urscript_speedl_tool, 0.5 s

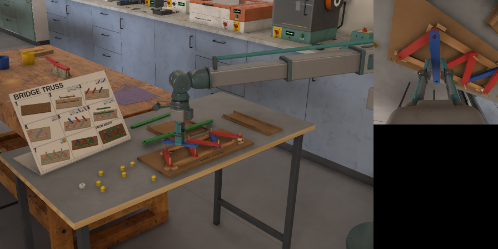R -19 713 1570, 0 100 0, 32 0 95, 19. Base. Camera 790, 0 38 92, 100 -1 0

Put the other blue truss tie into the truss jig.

speedl(in_tool([0.002, 0.001, 0.018, 0.00, 0.00, 0.02]), a=5)
rq_move(255)
set_base([0.000, 0.000, 0.000])
